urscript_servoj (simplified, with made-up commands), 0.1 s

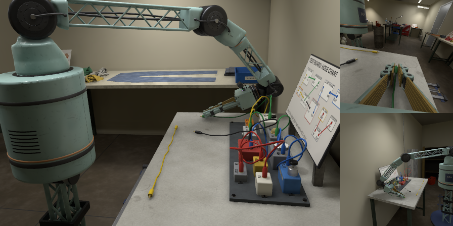R joints 58 90 48 28 104 20, 552 -535 24, -3 92 -40, 100 4 0, 12. Torso joints 348. Base. Camera -886 -612 501, 93 18 -31, 17 -98 -5
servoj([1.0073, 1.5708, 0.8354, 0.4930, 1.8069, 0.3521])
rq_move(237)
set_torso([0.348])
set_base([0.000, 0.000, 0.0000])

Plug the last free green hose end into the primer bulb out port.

servoj([1.0086, 1.4871, 0.9442, 0.4786, 1.7474, 0.3543])
rq_move(255)
